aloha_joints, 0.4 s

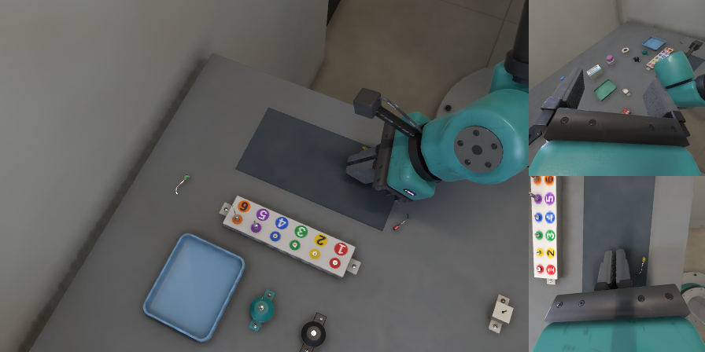R joints -24 68 90 -82 56 -43, 736 12 25, 43 -47 -77, -74 -67 0, 4. L joints -10 15 138 14 -49 127, 559 247 293, 97 -7 -24, -17 -89 -42, 94. Camera 968 188 656, -17 -35 -92, -83 55 -6
[-0.168, 0.266, 2.409, 0.243, -0.858, 2.216, 1.00, -0.417, 1.182, 1.574, -1.437, 0.979, -0.748, 0.04]

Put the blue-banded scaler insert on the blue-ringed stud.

[-0.168, 0.266, 2.409, 0.242, -0.858, 2.217, 1.00, -0.405, 1.114, 1.650, -1.545, 0.856, -0.855, 0.00]
